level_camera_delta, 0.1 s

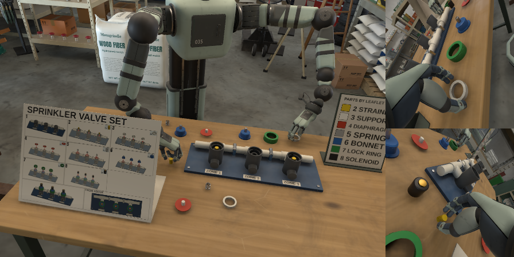R -52 679 759, -1 100 1, 100 1 -3, 21, tips 13 22 105, 20 56 106, 5 56 106, -8 34 55. L 466 687 935, -1 100 -1, 76 1 65, 51, tips 13 -7 105, 20 -71 105, 5 -71 105, -9 -34 55. Base. Camera 707, 3 58 81, 100 -4 0

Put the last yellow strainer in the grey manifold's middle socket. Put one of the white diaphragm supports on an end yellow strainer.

R500506501500500500490t500505500i500494500m500494500r500500500 L500507501500500500491t500495500i500505500m500505500r500500500 B500500500
